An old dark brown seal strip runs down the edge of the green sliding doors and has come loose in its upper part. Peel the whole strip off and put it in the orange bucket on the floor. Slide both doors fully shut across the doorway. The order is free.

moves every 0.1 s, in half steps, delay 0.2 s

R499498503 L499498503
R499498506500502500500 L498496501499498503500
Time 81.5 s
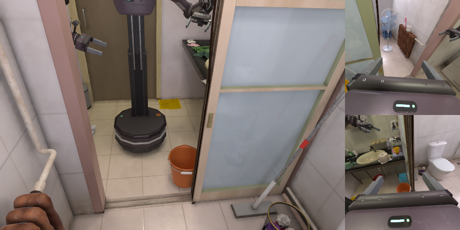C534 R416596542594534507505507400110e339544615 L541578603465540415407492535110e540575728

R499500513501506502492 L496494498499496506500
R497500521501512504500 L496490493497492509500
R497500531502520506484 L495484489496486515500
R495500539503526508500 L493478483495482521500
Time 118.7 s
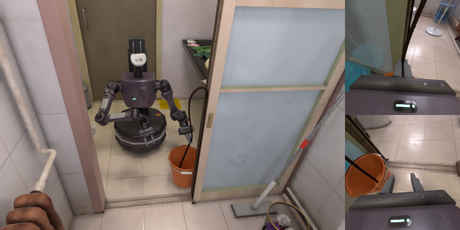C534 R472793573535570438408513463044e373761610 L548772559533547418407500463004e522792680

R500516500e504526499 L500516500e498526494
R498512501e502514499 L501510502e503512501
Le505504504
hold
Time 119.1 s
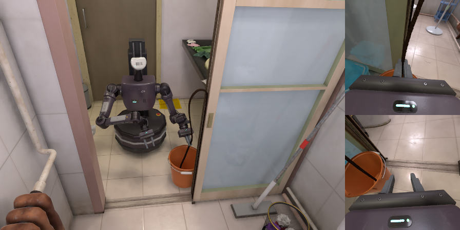C534 R472797573535570438408513463044e374766610 L548776559533547418407500463004e521799678

hold
hold
hold
hold
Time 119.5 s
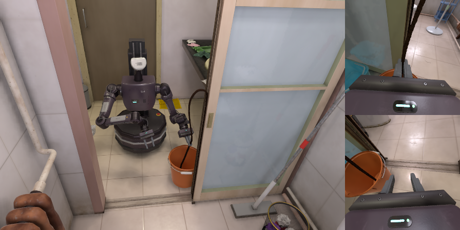C534 R472797573536570438408513462044e373766610 L548776559533547418407500463004e521799678

hold
hold
hold
hold
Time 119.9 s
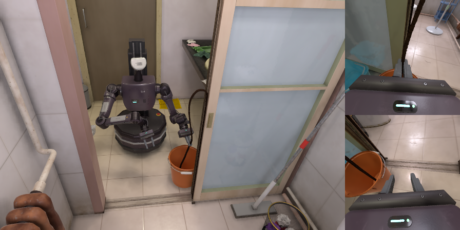C534 R472797573535570438408513462044e373766610 L548776559533547418407500463004e521799678

hold
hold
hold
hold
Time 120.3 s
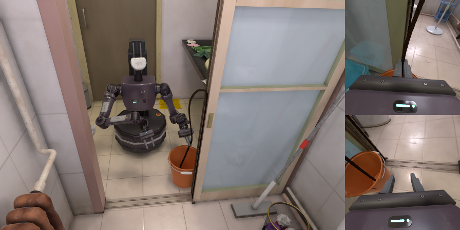C534 R472797573535570438408513462044e373766610 L548776559533547418407500463004e521799678

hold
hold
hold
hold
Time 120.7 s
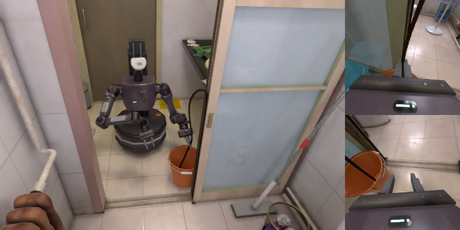C534 R472797573535570438408513462044e373766610 L548776559533547418407500463004e521799678

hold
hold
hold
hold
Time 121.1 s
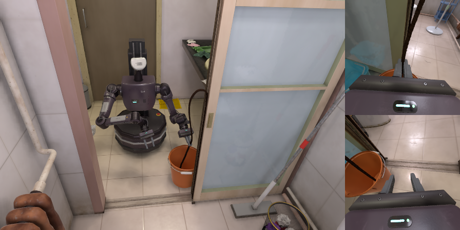C534 R472797573535570438408513462044e373766610 L548776559533547418407500463004e521799678

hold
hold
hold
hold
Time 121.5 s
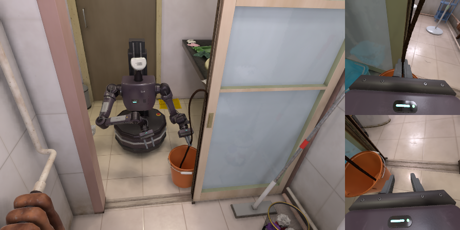C534 R472797573535570438408513462044e373766610 L548776559533547418407500463004e521799678

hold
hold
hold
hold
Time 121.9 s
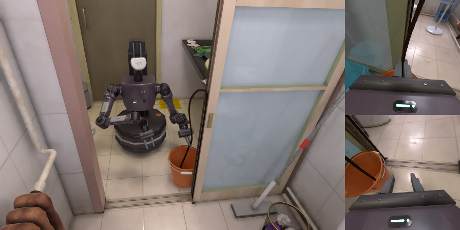C534 R472797573535570438408513462044e373766610 L548776559533547418407500463004e521799678

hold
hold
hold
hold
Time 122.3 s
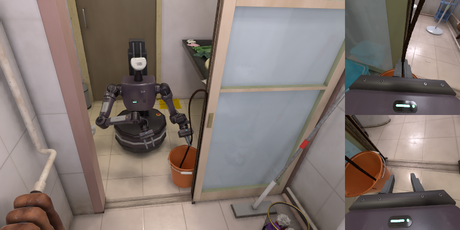C534 R472797573535570438408513462044e373766610 L548776559533547418407500463004e521799678

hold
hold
R509502499
R519504497
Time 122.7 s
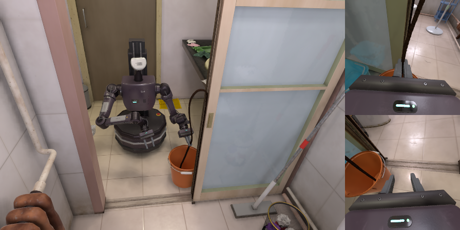C534 R472797573535570438408513462044e373766610 L548776559533547418407500463004e521799678

R534510494
R549516491
R563520486500498500500
R570522486
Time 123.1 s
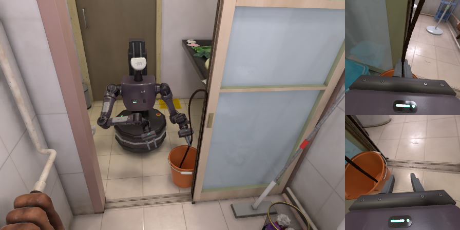C534 R480800571535570438408513463044e379765609 L548776559533547418407500463004e521799678

R575524486499498498500
R575526486501496497500
R572524485
R568524486499498498500
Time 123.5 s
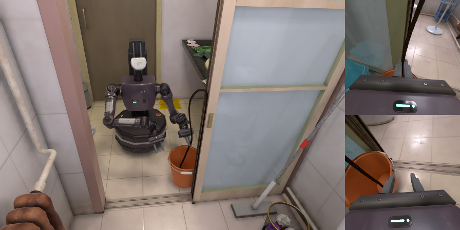C534 R496806567536571439409513461044e391762607 L548776559533547418407500463004e521799678

R559528487
R544532487
R532532486
R523534487
